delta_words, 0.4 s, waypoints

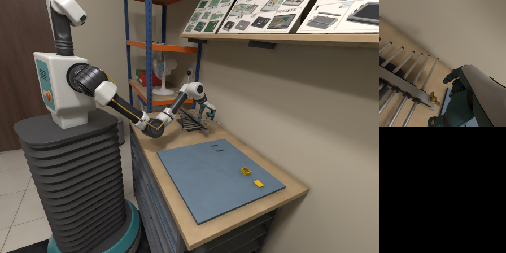R 139 414 1014, 0 100 0, 90 0 44, 51, tips 15 2 125, 15 94 126, 6 44 74, -10 40 66, -21 39 59. Base. Camera 542, 4 42 91, 100 -9 0

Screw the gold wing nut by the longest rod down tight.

R left 3 near 4 ccw 19 close 16t500511500i500488500m500500499l500500500 B500500500
